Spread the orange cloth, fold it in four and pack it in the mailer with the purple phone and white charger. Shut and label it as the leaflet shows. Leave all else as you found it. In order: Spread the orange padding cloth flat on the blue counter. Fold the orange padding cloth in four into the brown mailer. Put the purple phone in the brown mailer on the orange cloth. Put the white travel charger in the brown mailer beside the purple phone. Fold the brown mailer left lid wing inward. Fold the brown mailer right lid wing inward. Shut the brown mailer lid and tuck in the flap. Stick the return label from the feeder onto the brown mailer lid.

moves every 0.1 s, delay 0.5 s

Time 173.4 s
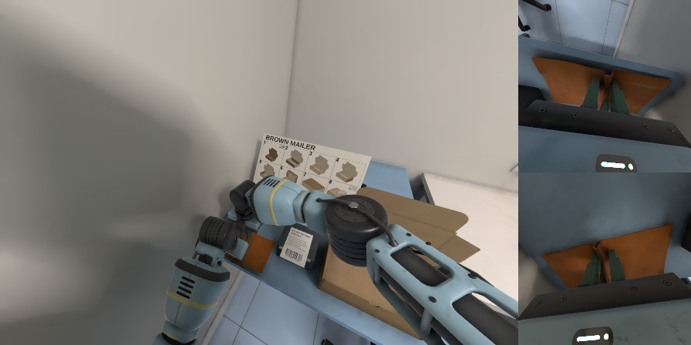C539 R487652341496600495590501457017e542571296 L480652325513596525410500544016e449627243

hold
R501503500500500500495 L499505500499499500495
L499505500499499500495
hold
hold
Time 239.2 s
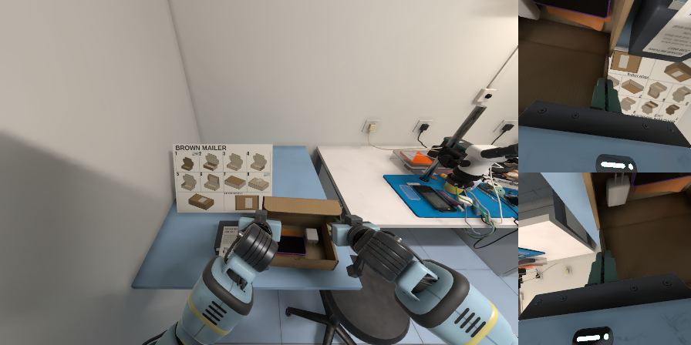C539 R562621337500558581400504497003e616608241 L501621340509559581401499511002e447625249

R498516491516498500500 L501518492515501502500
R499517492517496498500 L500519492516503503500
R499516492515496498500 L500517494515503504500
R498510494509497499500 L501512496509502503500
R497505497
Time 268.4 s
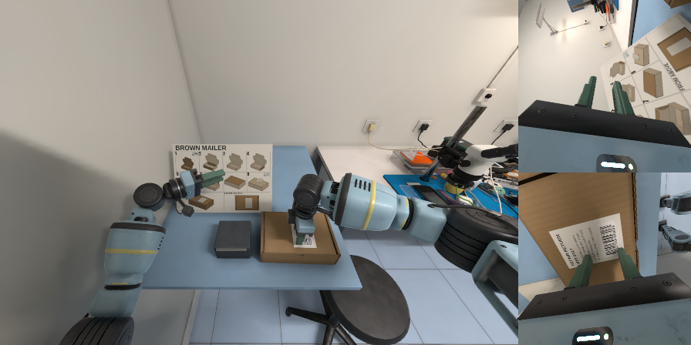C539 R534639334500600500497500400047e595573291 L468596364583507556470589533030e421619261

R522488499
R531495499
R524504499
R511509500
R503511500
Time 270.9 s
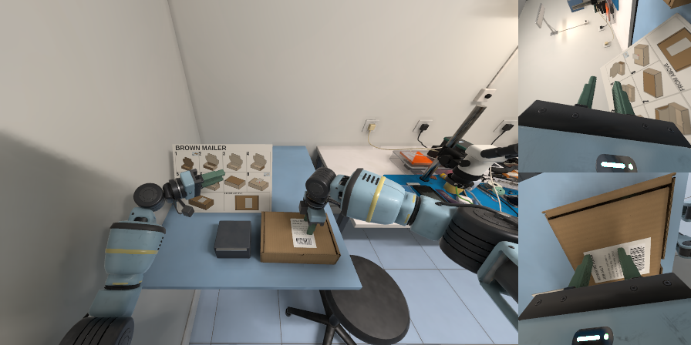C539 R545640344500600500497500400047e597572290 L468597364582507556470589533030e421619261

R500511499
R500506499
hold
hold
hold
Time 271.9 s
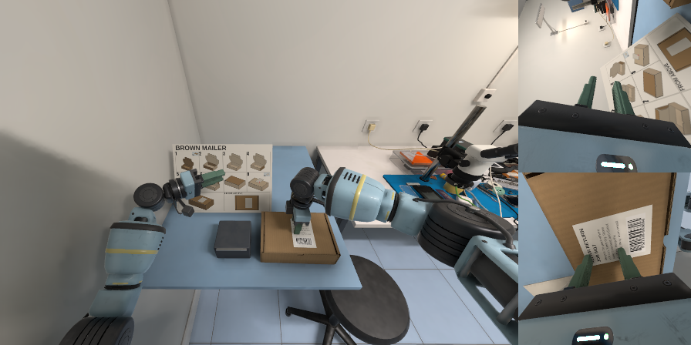C539 R534641345500600501496501400047e589573294 L468596364582507556470589533030e421619261

R540479479
R543479478
R543480477e541485475
R543481477e538484473
R544480477
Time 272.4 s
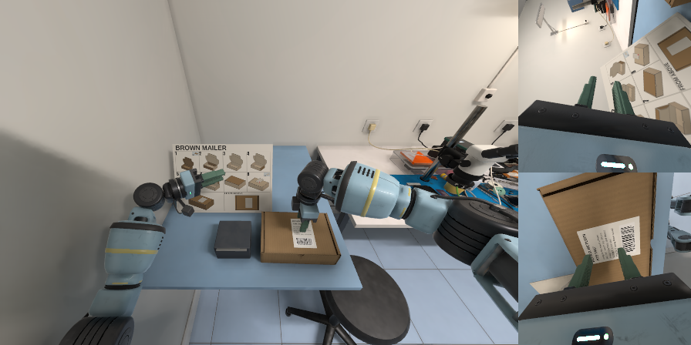C539 R540632341500600500497500400047e595569292 L468596364583507556470589533030e421619261

R541481479
R525489486
hold
hold
hold
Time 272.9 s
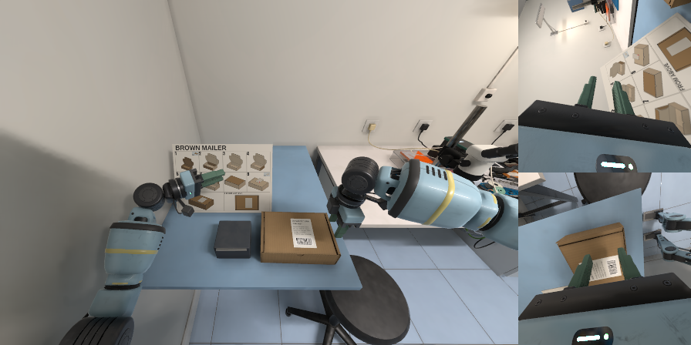C539 R563621329500600501497501400047e617562279 L468596364583507556470589533030e421619261

hold
hold
hold
hold
hold
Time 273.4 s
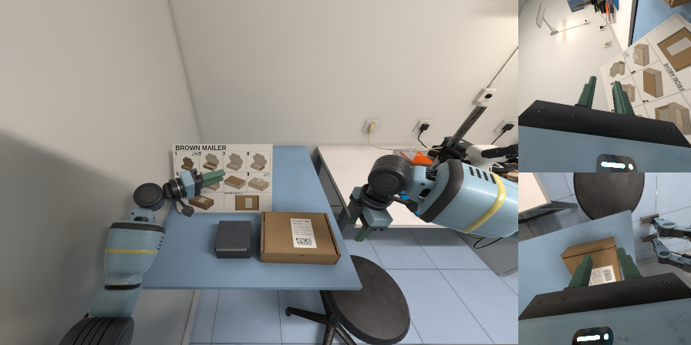C539 R571617324500600500497500400047e626559271 L468596364583507556470589533030e421619261

hold
hold
hold
hold
hold
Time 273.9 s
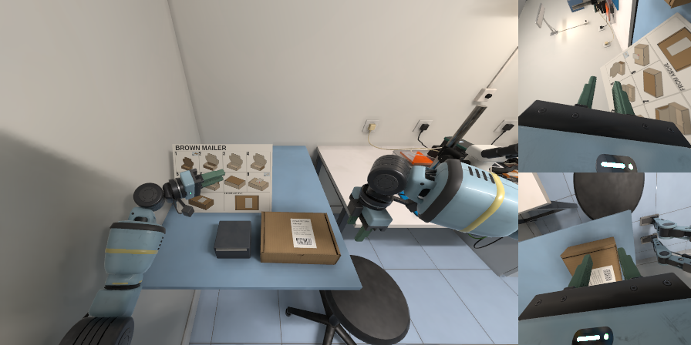C539 R571617324500600500497500400047e626559271 L468596364583507556470589533030e421619261

hold
hold
hold
hold
hold
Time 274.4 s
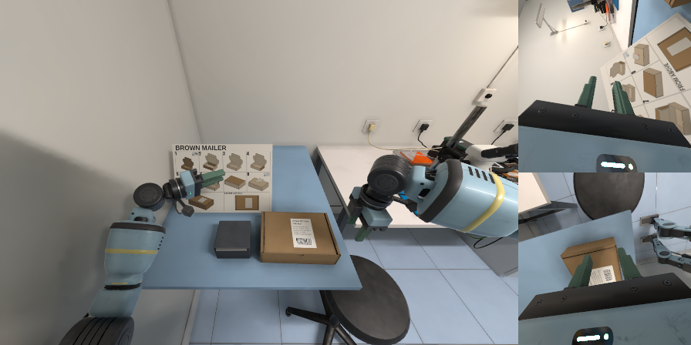C539 R571617324500600500497500400047e626559271 L468596364583507556470589533030e421619261

done
